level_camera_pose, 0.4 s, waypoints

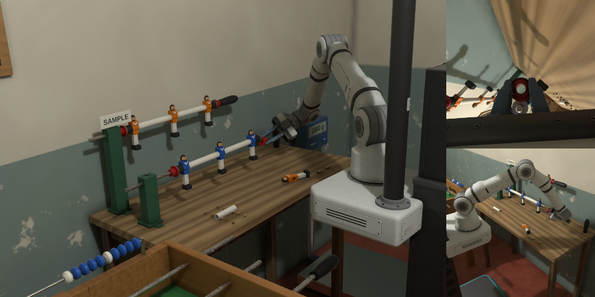R 140 580 1919, -85 40 -35, 52 71 -47, 23. Base. Camera 692, -2 30 95, 100 5 0
R535645730415540465552571453023 B500500500

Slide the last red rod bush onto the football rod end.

R536638724415540465553571453017
